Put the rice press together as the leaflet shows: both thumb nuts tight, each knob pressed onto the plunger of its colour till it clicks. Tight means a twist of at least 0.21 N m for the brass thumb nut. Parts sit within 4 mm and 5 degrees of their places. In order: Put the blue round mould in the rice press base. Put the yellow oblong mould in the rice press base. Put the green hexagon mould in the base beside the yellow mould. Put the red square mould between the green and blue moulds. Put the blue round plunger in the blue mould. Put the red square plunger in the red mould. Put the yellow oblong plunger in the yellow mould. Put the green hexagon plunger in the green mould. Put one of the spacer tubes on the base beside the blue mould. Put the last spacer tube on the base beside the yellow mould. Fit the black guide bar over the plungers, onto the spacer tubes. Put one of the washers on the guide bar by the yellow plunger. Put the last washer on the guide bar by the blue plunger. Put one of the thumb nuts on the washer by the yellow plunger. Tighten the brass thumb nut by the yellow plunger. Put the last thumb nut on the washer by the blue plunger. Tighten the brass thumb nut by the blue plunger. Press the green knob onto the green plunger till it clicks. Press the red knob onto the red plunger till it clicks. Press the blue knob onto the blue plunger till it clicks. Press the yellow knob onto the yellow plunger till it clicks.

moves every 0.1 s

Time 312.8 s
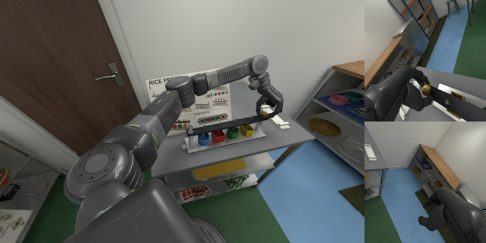C545 R640548224500600501576499565012t514528625i515566626m506543574r490541566l478539560e601532139 L584598351500600500411500545027t515475624i524434625m506432625r490458557l478459552e491558342 E550541

L499498500500466500500t500503500i500497500m500497500
L498499500500458500500i500495500m500497500r500501502l500500502
L498499500500456499500
L499499499500456499500r500501504l500500503
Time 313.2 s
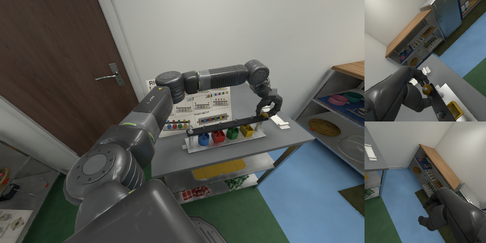C545 R641549224500600501576499565012t514528625i515566626m506543574r490541566l478539560e601532139 L584598351499600501400499495033t514477624i524429625m506429625r490458559l478459554e483554345 E550541

L500498499499456499500i499499500m500499500r500501505l501502503
L500498499499455500500r500501505l501502503
L500499500500451500500r500501503l501501503
L499499500500448500500r500500502
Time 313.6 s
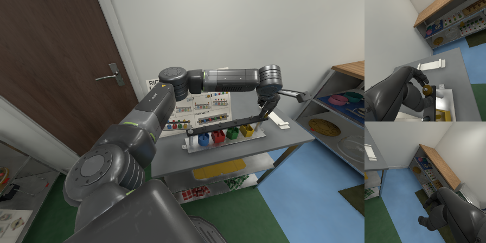C545 R641549224500600500576500565012t514528625i515566626m506543574r490541566l478539560e601532139 L584598351500600500430500428034t514478624i523428625m506428625r490460565l479461558e486550344 E550541

L499499500500446500500t501501500l500500502
L499498500500445500500r500500501e544495480
L499499500500445501500
L499499499500445501500
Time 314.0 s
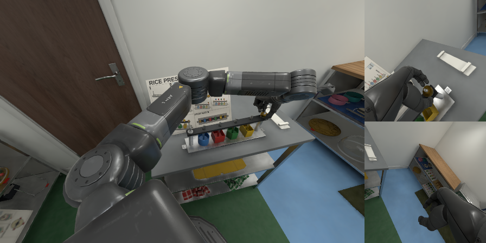C545 R640549224500600500576500565012t514528625i515566626m506543574r490541566l478539560e601532139 L584597352501600500501500400035t515478624i523428625m506428625r490460566l478461560e502549337 E550541

L499500499500446501500
L498499499500448501500
L497500498499460501500t500495500i500505500m500505500e537501466
L497501498499479501500
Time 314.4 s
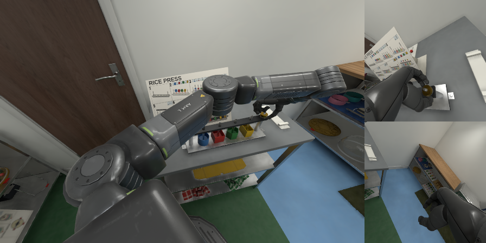C544 R640549224500600501576499565012t514528625i515566626m506543574r490541566l478539560e600532139 L584598351500600500561500421030t515476624i523431625m506431625r490460566l478461560e520551324 E550541

L498499500500492500500i500505500m500505500
Lt499500500i500501500m500501500
L498499500500498500500t500491498i500504499m500504498r500500499l500500499
L499499500500498500500t502481494i499509497m500508496r500500497l501500497
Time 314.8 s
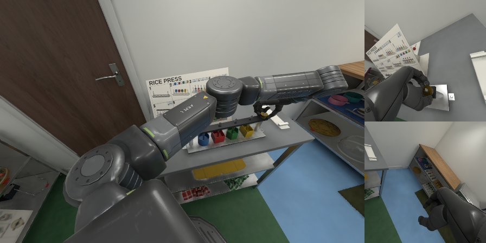C544 R640549224500600501576499565012t514528625i515566626m506543574r490541566l478539560e600532139 L584598351500600500565500424023t515473624i524435625m506435624r490460565l478461559e522551321 E550541

L499499500500508500500t502477493i499510497m500510496
L498499501500526500500t502480494m499508497r500500497l501499497
L498499501500541500500t502479493i498512497m499510497r500500497
L498499501500550500500t503478493r500500497l500500498e459494534
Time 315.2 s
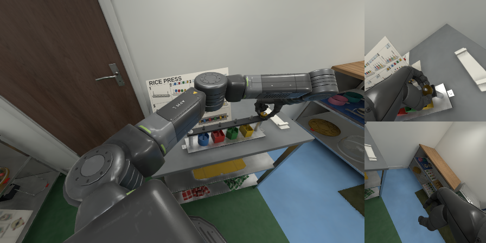C544 R640549224500600501576499565012t514528625i515566626m506543574r490541566l478539560e600532139 L584598351500600500529500404021t515472624i523435625m506437624r490460561l479460555e514550329 E550541

L499499501500553500500t502480494i499510497m500508498r500500497l500500498
L499499500499555499500t502483495i499508498m500506498r500500497l500500498
L499499500499555499500t501486496i500506498m500503498l500499498e454501525
L499499500500556500500t500490498i500504499m500502499r500499498l500499498
